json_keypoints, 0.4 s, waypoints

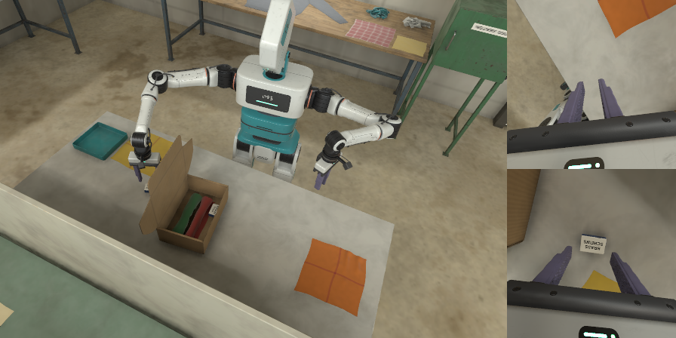R 514 -438 73, -1 0 -100, 31 -95 0, 80. L 388 323 226, 0 0 -100, 91 -42 0, 30. Base. Camera 1344 238 1327, -64 -14 -75, -30 95 7
{"right": {"points": [514.7, -438.1, 193.3, 498.2, -391.1, 73.3, 528.8, -485.8, 73.3]}, "left": {"points": [387.9, 322.6, 346.4, 410.6, 312.5, 226.4, 365.6, 333.6, 226.5]}, "base": [0.0, 0.0, 0.000]}

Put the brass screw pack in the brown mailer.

{"right": {"points": [523.5, -438.2, 138.3, 508.2, -391.5, 18.1, 539.7, -485.9, 18.5]}, "left": {"points": [387.3, 322.9, 346.7, 410.0, 312.7, 226.7, 364.9, 333.8, 226.7]}, "base": [-0.1, -0.1, 0.000]}
